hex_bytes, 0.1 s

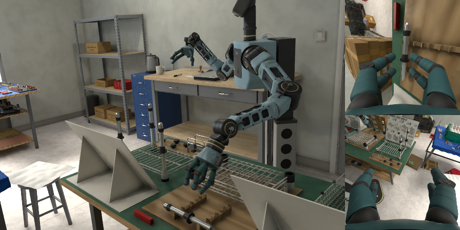R 46 208 2026, -39 55 -74, -91 -11 40, 112, tips 19 -66 131, 19 66 131, -19 66 131, -19 -66 131. L 39 512 969, -53 75 -38, 51 65 57, 27, tips 19 22 131, 19 -22 131, -19 -22 131, -19 22 131. Base. Camera 627, -2 26 96, 100 7 0

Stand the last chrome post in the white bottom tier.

8008008008008008000008008008008008008008008008008008008007F18028658027F3811C1F800800800800800800800800800800800800800800800
